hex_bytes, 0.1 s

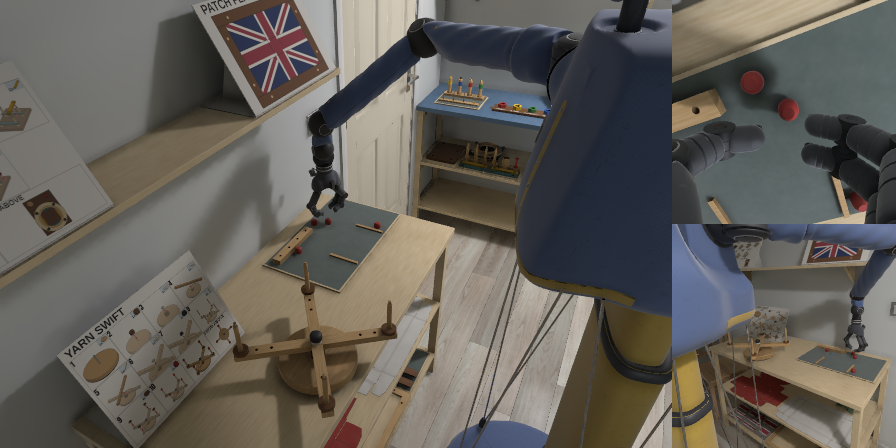R -77 1044 1560, 1 100 0, 79 -1 61, 33, tips 0 -29 158, 15 27 160, -15 27 160. Base. Camera 1112, -2 58 82, 100 4 0

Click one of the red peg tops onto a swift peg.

804809802800800800C74800800800800800800800800800800800800
